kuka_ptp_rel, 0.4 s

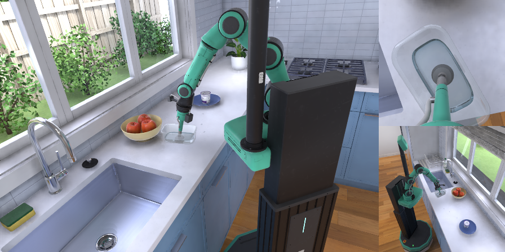R joints -53 19 18 111 -1 18 -158, 324 347 976, 15 19 -97, 54 -84 -8, 0. Torso joints 796. Camera -718 571 1632, 85 -23 -48, -31 -95 -9

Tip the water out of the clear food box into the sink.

PTP_REL {A1 -8.79, A2 5.76, A3 -1.00, A4 -7.76, A5 0.06, A6 0.47, A7 -0.12}
